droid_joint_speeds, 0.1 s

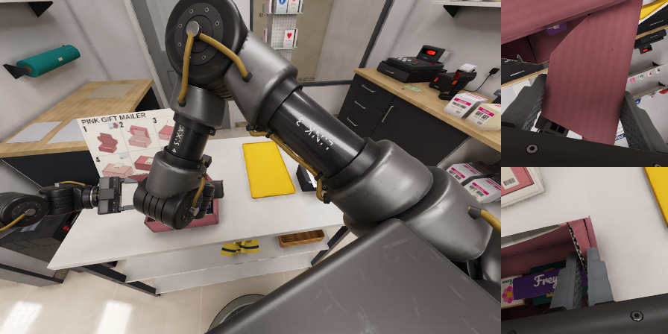R joints 119 -19 -128 120 -75 -18 65, 498 -58 160, 66 -21 -72, -32 -95 -1, 8. L joints 77 43 -97 82 -21 49 -159, 574 137 148, -9 -95 -31, 81 -25 54, 71. Torso joints 756. Base. Head -26 46. Camera 122 -35 613, 63 -30 -72, -43 -90 0

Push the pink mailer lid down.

[-0.01, -0.02, -0.02, 0.03, -0.01, -0.04, 0.04, 0.79, 0.00, 0.00, 0.00, 0.01, 0.00, 0.00, 0.00, 0.39, 0.000, 0.000, 0.000, 0.00, 0.00, 0.00]
